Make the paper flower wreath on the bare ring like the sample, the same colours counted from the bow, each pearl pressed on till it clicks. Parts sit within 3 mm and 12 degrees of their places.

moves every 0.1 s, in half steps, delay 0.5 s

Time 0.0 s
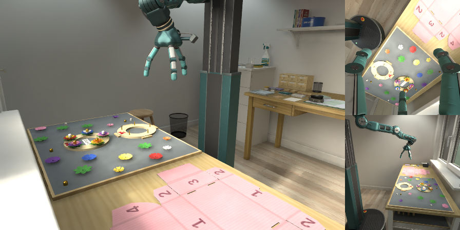C515 R497525474500600500428500430148t500416653i573542653m427542653e507446521

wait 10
Rt500506500i495497500m505497500
Rt500512500i490494500m510494500
Ri490494500m510494500
Rt500509500i491495500m509495500
Rt500506500i491495500m509495500
Rt500505500i491495500m509495500
Rt500505500i491495500m509495500
Rt500507500i491495500m509495500 B496500494
Rt500508500i490495500m510495500 B484500479
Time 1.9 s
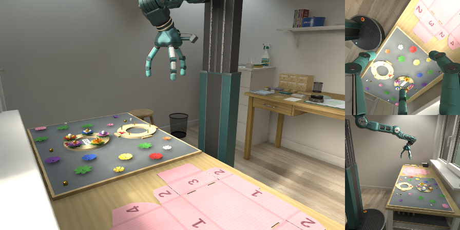C515 R497525474500600500428500430128t500427653i563536653m437536653e507446521

R499498502t500508500i490494500m510494500 B470501460
Rt500508500i490494500m510494500 B460502446
R504492514t500508499i490494495m510494495 B457502442
Rt500508500i490494491m510494491 B460502448
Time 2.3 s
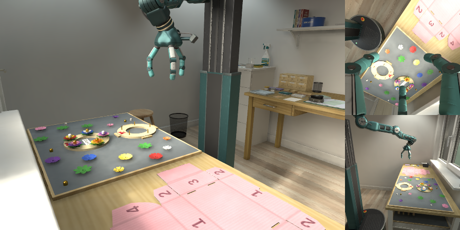C515 R497525474500600500428500430109t500434653i553530653m447530653e507446521

R501500498t500508500i494497494m506497494 B471501462
Rt500511496i496498493m504498493 B486500481
R494508486t500512491i498499496m502499496 B498500490
R493508487t500509493i498499499m502499499 B502500481
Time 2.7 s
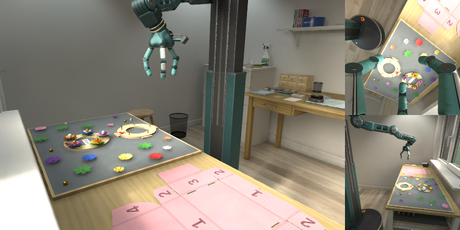C515 R489525490500600500421500439084t500444653i541524653m459524653e505446532

R493504496t500509501i489494495m511494495 B501500462
R498498508t500502498i500500499m500500499 B500500446
R502494513t500504498i496498498m504498498 B500500436
Rt500508494i493496497m507496497 B500500430
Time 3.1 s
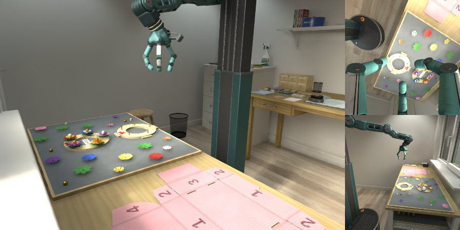C515 R487524504499600499415499447063t500456651i532519644m468519644e506446547

Rt500499497i504502501m496502501 B499500428
R497504495 B500500431
B500500440
B500500453
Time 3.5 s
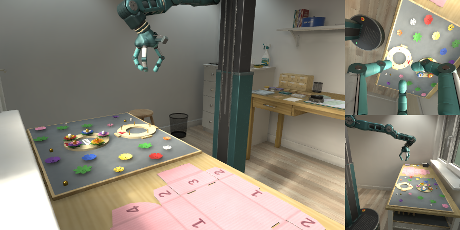C515 R472525513500600500410500457049t500465646i527516641m473516641e498447552

B500500468
B500500484
R504498495 B505500500
B517500514
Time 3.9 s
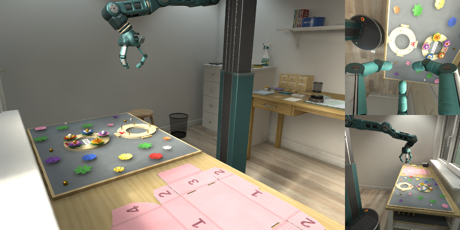C515 R451525536500600500403500476052t500465642i529517641m471517641e484446569

B532501524
B545502533
R488508498 B554502539
R490506497 B561502542
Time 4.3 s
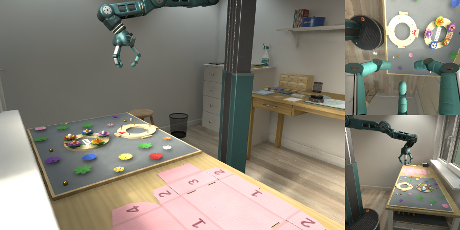C515 R444525546500600500401500485056t500464642i532518642m468518642e478446578

B564503545
B564503546
B559503542
B551502535
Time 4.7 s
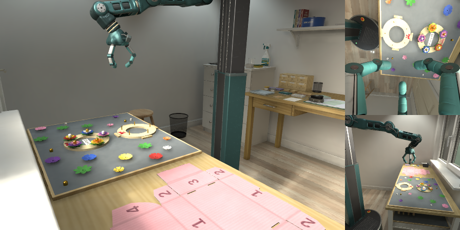C515 R437524533499600500403499477056t500464642i532518642m468518642e471446570

B540501528
B528501519
B513501510
R506494506
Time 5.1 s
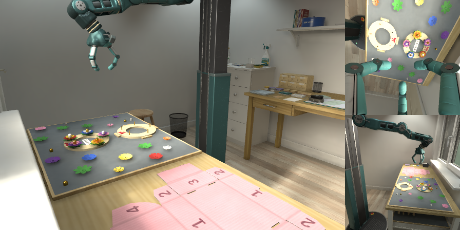C515 R424525511500600500406500465056t500464642i532518642m468518642e454447552

hold
hold
hold
R494504498
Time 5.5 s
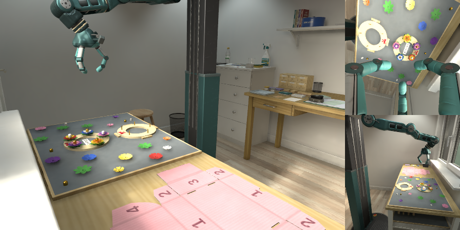C515 R418525497500600500409500458056t500464642i532518642m468518642e443447539

hold
hold
hold
hold
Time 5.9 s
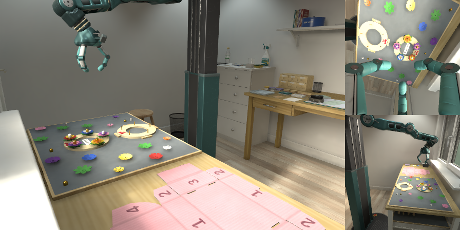C515 R419524498500600500409500458056t500464642i532518642m468518642e443447538

hold
B500500500
R497502495498498499500
R499504489496494501500
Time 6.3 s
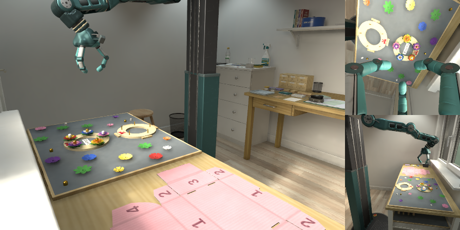C515 R418525497500600500409500458056t500464642i532518642m468518642e443446538

R504506480491488501500
R506508473487482502500
R509512465480476502500
R510512455478472504500
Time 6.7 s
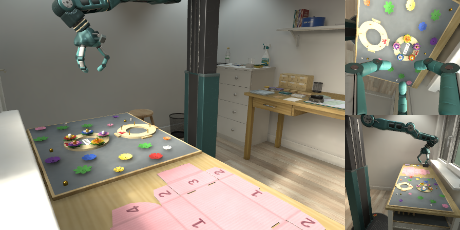C515 R419525497500600500410500457056t500464642i532518642m468518642e443446538

R513512445474466504500
R518514441471460506500
R525512439469454505500
R534510437467448506500e523540493
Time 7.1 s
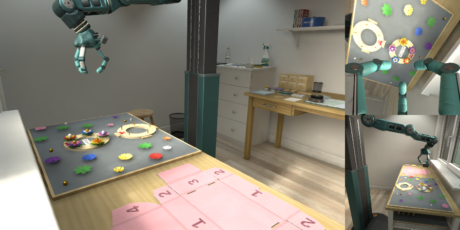C515 R419526493499600492414495449056t500464642i532518642m468518642e444450538

R539508435464442508500e529546494
R547508437463436510500
R556506442465432510500
R562504448465428512500
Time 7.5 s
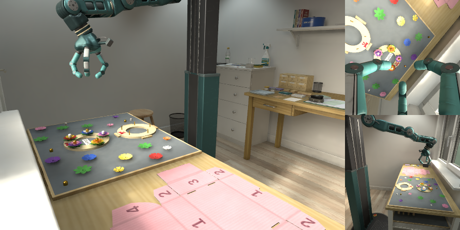C515 R423529481501596473431481431056t500464642i532518642m468518642e447453536

R570504457466424515500
R575504467468420515500
R578504478469418518500
R578506491471416520500
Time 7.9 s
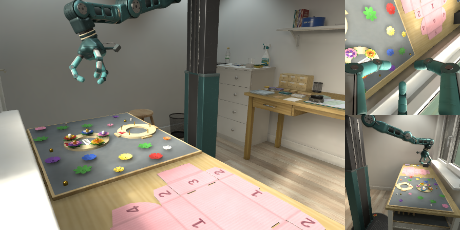C515 R432530467512587452467459415056t500464642i532518642m468518642e453462535

R577508503474416523500
R572510512476416524500
R567512521479416527500
R558514529482416530500
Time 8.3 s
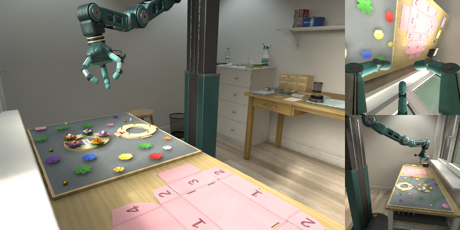C515 R447531458533577446519438424056t500464642i532518642m468518642e461472535

R551514533484418531500
R541516536488422532500
R532516539489426534500
R524512539491430535500
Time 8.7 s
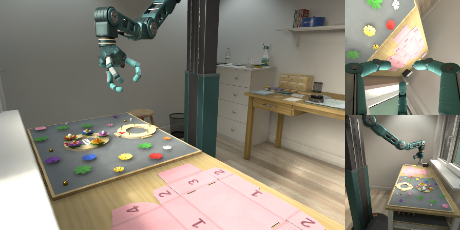C515 R463532460550575458566435462056t500464642i532518642m468518642e470483538

R515510538493434536500
R508508534493440536500
R505506531496444534500
R500502527496450532500
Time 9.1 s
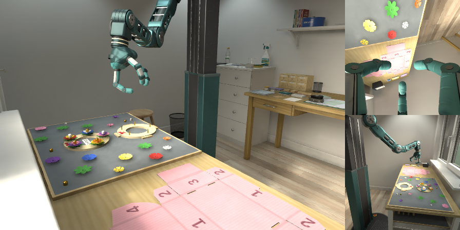C515 R473536467550584480586452514056t500464642i532518642m468518642e478492542

R497498524497456529500
R493496521498462527500
R495496517499468525500
R493496515500474521500
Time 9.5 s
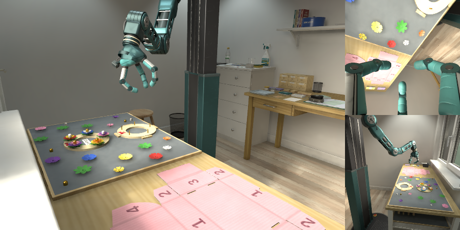C515 R475538475533594494580476555056t500464642i532518642m468518642e484499548

R495494511499480516500
R496496507500484513500
R498498506500490508500
hold
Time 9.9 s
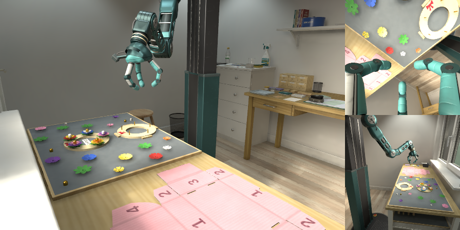C515 R474538480513599500562492578056t500464642i532518642m468518642e488504553

hold
R498500499500500500500
hold
hold
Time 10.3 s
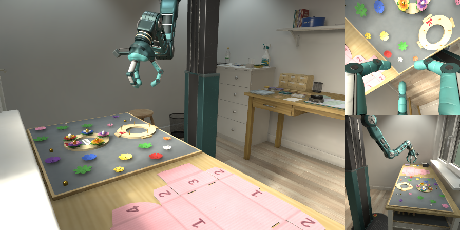C515 R473537482501600501551499586056t500464642i532518642m468518642e490506556

R500502500
R500510500e500510500
R500520500e500522500
R500532500e500534500
R500540500e500540500
R500550500e501544503
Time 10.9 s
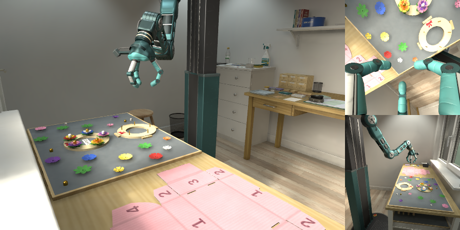C515 R473537482501600500550500586056t500464642i532518642m468518642e490507557

R500552500e501544503
R499550502e501544503
R499546502e501544503
R500540500e500542500
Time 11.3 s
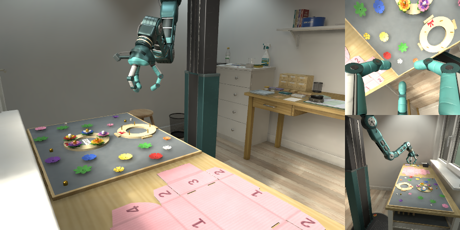C515 R473542482501600500550500586056t500464642i532518642m468518642e490510557

R500540500e501542498
R500542500e501544498
R500544500e500544500
R500540500e500542500
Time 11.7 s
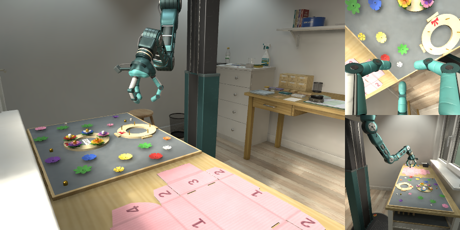C515 R473553482501600500550499586056t500464642i532518642m468518642e490520557

R500542500e500542500
R500540500e501542498
R500542500e501542498
R500540500e500542500
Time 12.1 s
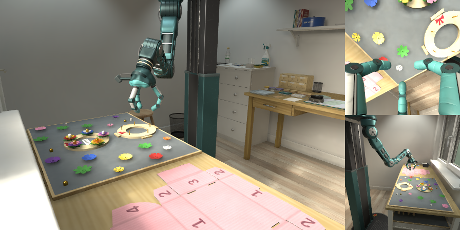C515 R473562482501600500550500586056t500464642i532518642m468518642e490529557

R500544500e502542501
R499542502e500542500
R499540502e500542500
R500540500e500542500
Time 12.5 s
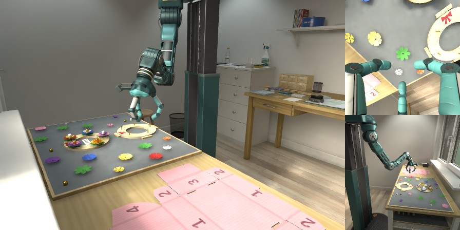C515 R473570482501600500550500586056t500464642i532518642m468518642e490538557

R500542500e500542500
R500540500e501542498
R500530500e499540496
R500518500e499528496
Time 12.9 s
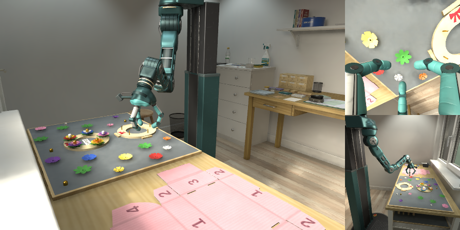C515 R473579482501600500550500586056t500464642i532518642m468518642e490547557

R500508500
hold
hold
R502520501
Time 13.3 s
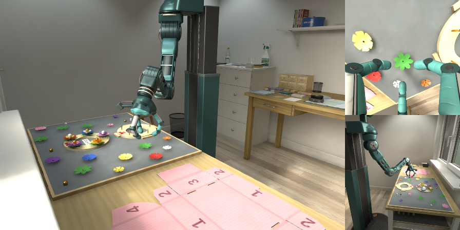C515 R473588482501600500550500586056t500464642i532518642m468518642e490555557

R504536499
R504540499
R503532499499500502500
R500524500
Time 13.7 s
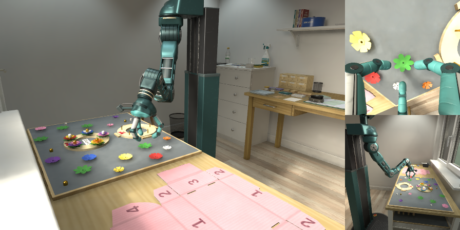C515 R473589482501600500550500586056t500464642i532518642m468518642e490559557

R500518500
hold
hold
hold
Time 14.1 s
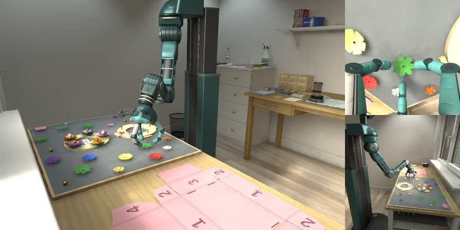C515 R473595482500600500550499586056t500464642i532518642m468518642e491560558

R499504502t500505495i495497495m504497495
R499506502t500506495
Rt500505495m504498495
R500502500t500499502i500500501m501500501
